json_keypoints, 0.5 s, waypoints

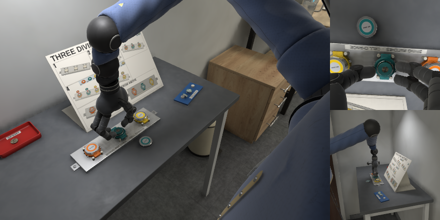R 628 -33 920, 0 0 -100, 0 100 0, 37, tips 0 -30 159, 15 29 160, -15 30 160. Base. Camera 109 281 1511, 51 -56 -65, -74 -68 0
{"arm": {"points": [628.3, -33.2, 1040.1, 628.0, -61.8, 920.0, 628.1, -4.4, 920.1], "thumb": [0.0, -30.4, 158.7], "index": [15.2, 29.4, 159.9], "middle": [-15.2, 29.7, 159.9]}, "base": [0.0, 0.0, 0.000]}

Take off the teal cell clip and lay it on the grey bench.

{"arm": {"points": [628.6, -33.2, 1033.6, 628.4, -58.3, 913.6, 628.5, -8.0, 913.7], "thumb": [0.0, -27.1, 158.1], "index": [15.2, 25.8, 159.4], "middle": [-15.2, 26.0, 159.5]}, "base": [0.1, 0.0, 0.000]}
